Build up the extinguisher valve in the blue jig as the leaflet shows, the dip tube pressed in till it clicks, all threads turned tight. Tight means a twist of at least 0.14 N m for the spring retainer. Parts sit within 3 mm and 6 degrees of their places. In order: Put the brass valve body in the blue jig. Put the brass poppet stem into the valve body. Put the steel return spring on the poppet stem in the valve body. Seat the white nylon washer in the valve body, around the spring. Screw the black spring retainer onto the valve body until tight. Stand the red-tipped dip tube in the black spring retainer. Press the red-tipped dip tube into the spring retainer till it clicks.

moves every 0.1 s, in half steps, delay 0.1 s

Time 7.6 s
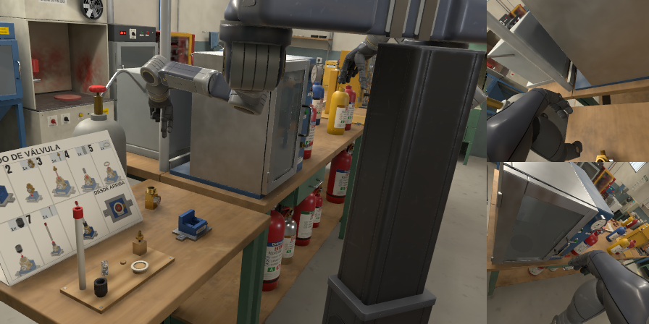C519 R592536579500600500464500593096t515488623i521606624m504606625r487607622l472604602e655533524 L443589568500600500504500400049t515485624i524421626m506421625r490460566l479461560e507540505

L494620501e471546478
L496612499500502500500e468538479
L497586498e473526482
L500554497502500501500e483516490
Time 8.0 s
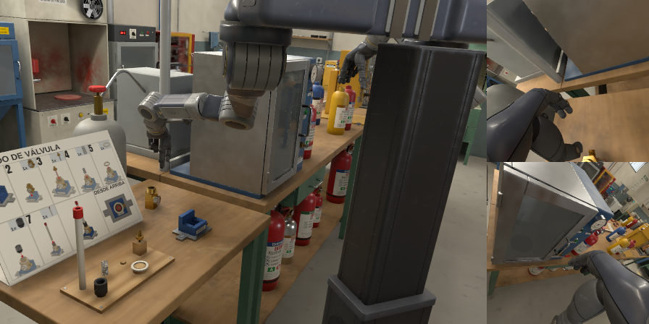C519 R592536579500600500464500593096t515488623i521606624m504606625r487607622l472604602e655533524 L441614569501600500502500400050t515485624i524420626m506421625r490460566l479461560e502549500

L500524497
L501506496
hold
L500498497
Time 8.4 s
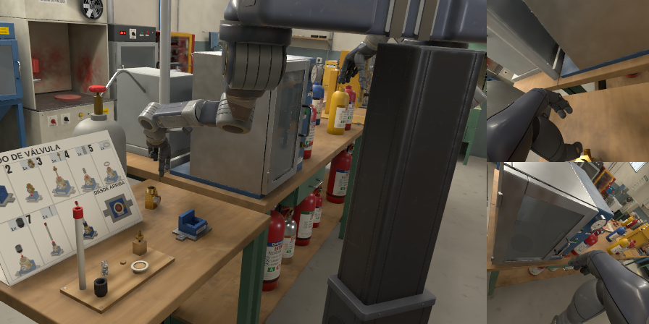C519 R592536579500600500464500593096t515488623i521606624m504606625r487607622l472604602e655533524 L441620569500600500503500400050t515485624i524420626m506421625r490460566l479461560e500552499

hold
hold
L494494488
L489488474
